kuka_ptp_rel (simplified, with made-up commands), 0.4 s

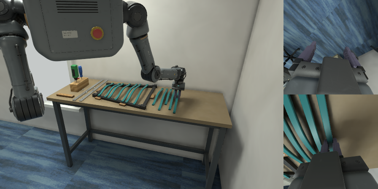R joints 8 17 62 64 -5 -82 -20, 261 -684 27, 0 0 -100, -61 -79 0, 17. L joints -29 -5 9 128 4 -99 -14, 259 294 133, 0 0 -100, 0 -100 0, 94. Torso joints 584. Base. Camera -797 54 641, 84 -34 -42, -38 -93 0

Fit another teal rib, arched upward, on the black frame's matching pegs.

R: PTP_REL {A1 -0.14, A2 -0.57, A3 0.35, A4 3.39, A5 -0.22, A6 -2.81, A7 0.00}
R: GRIP(0.4)
L: PTP_REL {A1 0.00, A2 0.01, A3 -0.05, A4 -0.02, A5 0.00, A6 0.02, A7 0.05}
